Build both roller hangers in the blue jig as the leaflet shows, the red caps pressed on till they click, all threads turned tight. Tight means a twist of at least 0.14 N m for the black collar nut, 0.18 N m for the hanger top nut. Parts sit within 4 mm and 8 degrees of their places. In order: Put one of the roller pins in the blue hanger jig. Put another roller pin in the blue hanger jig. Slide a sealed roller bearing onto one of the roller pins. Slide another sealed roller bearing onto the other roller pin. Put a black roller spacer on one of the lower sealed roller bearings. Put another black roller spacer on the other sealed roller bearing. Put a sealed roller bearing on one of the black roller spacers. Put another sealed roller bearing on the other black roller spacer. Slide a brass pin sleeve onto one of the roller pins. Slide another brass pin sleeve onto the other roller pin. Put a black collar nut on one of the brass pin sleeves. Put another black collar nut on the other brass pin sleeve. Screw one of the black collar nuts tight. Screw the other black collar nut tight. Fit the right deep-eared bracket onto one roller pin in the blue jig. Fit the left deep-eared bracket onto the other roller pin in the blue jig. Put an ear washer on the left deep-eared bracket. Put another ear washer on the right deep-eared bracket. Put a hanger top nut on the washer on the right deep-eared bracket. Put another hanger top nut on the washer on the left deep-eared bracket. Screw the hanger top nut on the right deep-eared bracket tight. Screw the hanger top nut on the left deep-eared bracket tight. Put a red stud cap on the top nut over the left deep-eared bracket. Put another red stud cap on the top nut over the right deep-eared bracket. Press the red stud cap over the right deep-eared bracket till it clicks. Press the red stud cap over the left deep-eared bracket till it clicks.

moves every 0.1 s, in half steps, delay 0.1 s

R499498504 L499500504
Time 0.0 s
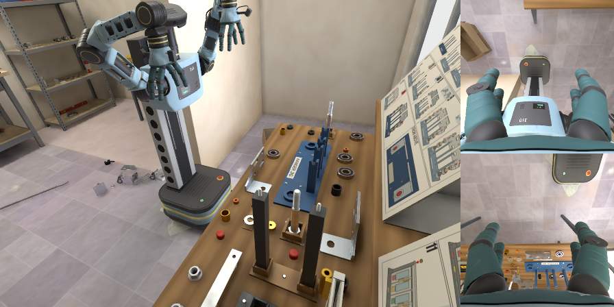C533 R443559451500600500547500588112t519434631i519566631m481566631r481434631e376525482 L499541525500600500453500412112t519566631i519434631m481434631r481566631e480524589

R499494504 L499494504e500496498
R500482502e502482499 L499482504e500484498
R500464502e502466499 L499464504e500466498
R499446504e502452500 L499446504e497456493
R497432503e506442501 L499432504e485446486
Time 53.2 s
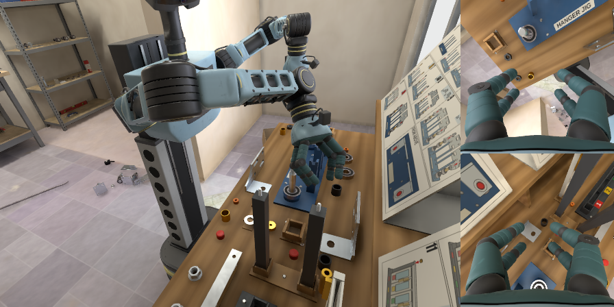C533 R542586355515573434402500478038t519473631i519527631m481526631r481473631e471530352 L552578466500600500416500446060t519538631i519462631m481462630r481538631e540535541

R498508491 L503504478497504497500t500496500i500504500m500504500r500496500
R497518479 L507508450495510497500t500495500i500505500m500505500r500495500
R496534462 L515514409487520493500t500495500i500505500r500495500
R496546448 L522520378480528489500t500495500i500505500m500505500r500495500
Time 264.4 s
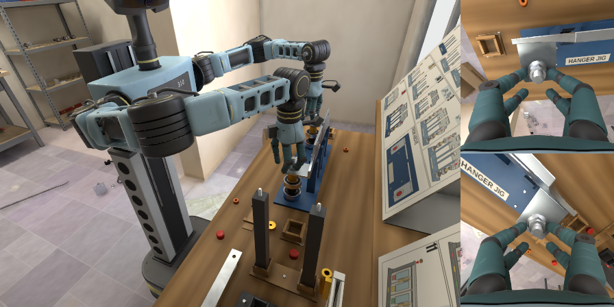C533 R530598385500600500521500402029t519477631i519522631m481523631r481477631e466540342 L564598456500600500445500416029t519522631i519478631m481477631r481523631e525549522

R497500503498524500500t500506500i500495500m500496500r500505500 L498498501500524500500t500495500i500504500m500505500r500495500
R497500503500524500500t500499500i500498500m500496500r500505500 L500498502500526500500t499500500i500504500m500505500r500495500
R498500501500518500500t500499500i500500499m500496500r500505500 Lt500499500i500501500m500502500r500497500
R498500501500516500500m500496500 L500500502500516498500t500488496i500516494m500515494r500485494
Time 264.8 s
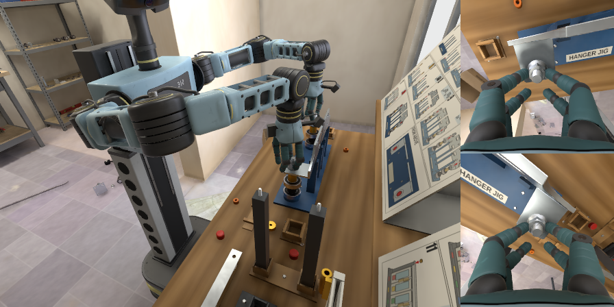C533 R529598386500600499512499401021t518481631i519519631m481519631r481482631e466540342 L564598456500600500438500422022t519518631i519481631m481482631r481518631e525549522

R497500505500540500500t500507498i500490497m500493498r500507497 L501500502500540498500t500477489i500530484m500529484r500471484
R497500512500570500500t500518493i500474489m500478489r500522489 L506498508500572500500t500472485i500538476m500534477r500466477
R501500515500596500500t500527487i500462478m500467479r500533478 L510498509500598500500t500476487i500535479m500523484r500477484
R502498517500608500500t500528486i500461475m500470479r500530479e506486518 L515498508500608500500t500478489i500534481m500521487r500479487
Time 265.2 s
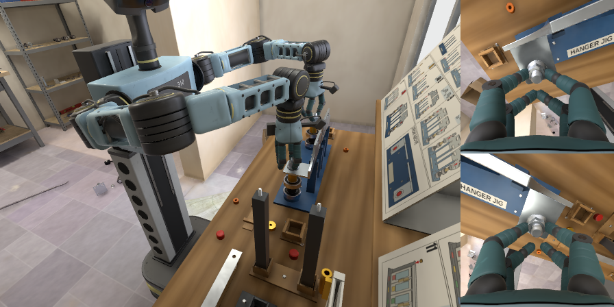C533 R529598387500600499490499400019t518482631i519517630m481509628r481493628e467540343 L565598457500600500422500438018t519516630i519482630m481495626r481505626e525550522

R505498515500612498500t500526487i500461476m500474483r500525482 L515498506500612500500i500533481m500520487r500480487e504498493
R507498514500610498500i500462477m500476483r500524483 L516498502500612500500i500533482m500519488r500481488e507496487
R508498510500596498500t501524488i500463478m500476484r500523484 L513496499500600500500t499479490i500532482
R506498508500578498500i500464479m500477485r500522485 L511496498500580500500
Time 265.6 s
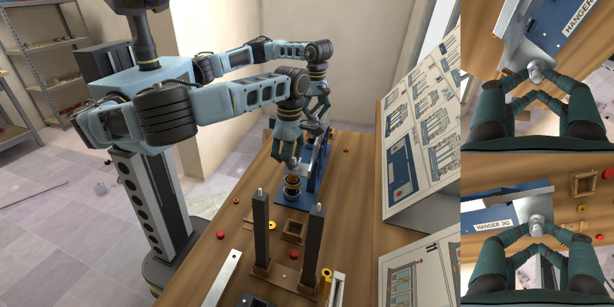C533 R531598389500600499435500424017t518483630i519517630m481506627r481496626e468537346 L568598458500600500400500494018t520516630i519482630m481495626r481505626e525550522

R503498505500552500500 L505498497500552500500
Rt501523489m500478486r500522486
hold
hold
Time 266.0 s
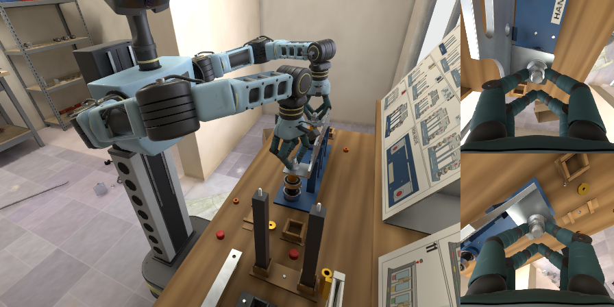C533 R532598390500600499414499450018t517483630i519517631m481506627r481496627e469537348 L569598458500600500404500528018t520516630i519482630m481495626r481505626e526550521

Ri499465480
hold
Rt501512496i500481492m500489494r500511494 Lt499489496i500518493m500510495r500490495
Rt500499500i500499500m500499500r500500499 Lt500501500i500501500m500499500r500499500
Rt500498500i500502500m500502500r500498500 Lt500502500i500498500m500498500r500502500
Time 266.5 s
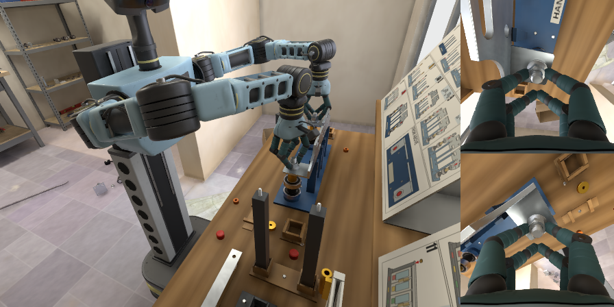C533 R532598390500600499413499451019t517483630i519518631m481506627r481495627e469536348 L569598458500600500404500529019t520517630i519482631m481494627r481505627e526550521

Rt500496500i500504500m500504500r500496500 Lt500504500i500496500m500496500r500504500
Rt501493500i500507500m500512502r500488502 L498498500t500506500i500493500m500490502r500511502
Rt501492500i500508500m500514503r500485503 Lt499507500i500493500m500488503r500513503
Rt501497500i500504500m500513503r500486503 Lt499503500i500498500m500488503r500513503
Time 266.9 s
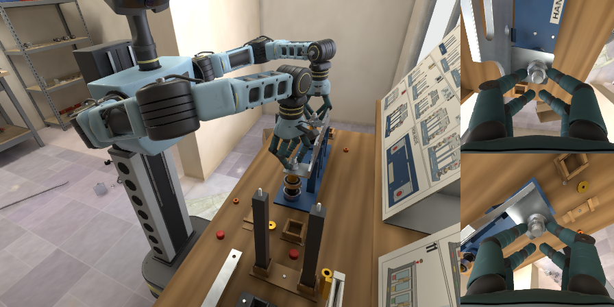C533 R532598390500600499413499451030t518476631i519523631m481514628r481488628e469536348 L569598458500600500405500530030t520523631i519477631m481487628r481512628e526550521

Rr500490502 Lm500491502r500509502
R498492500m500505501 L496486499r500506501
R498480500 L496462499
R496464499 L485440486500484498500m500498501
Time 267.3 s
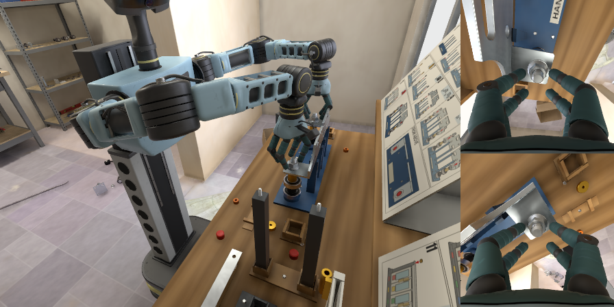C533 R532597390500600499413499452035t518475631i519526631m481524631r481476631e469536348 L569597458500600500405500530033t519525631i519475631m481477630r481523630e526550521

R492446500 L463428463502454499500
R474442504m500501500r500499500 L439434437504420499500
R446446512 L422452418506392499500e518468451
R418460518500498498500 L414472410506374501500e519472443
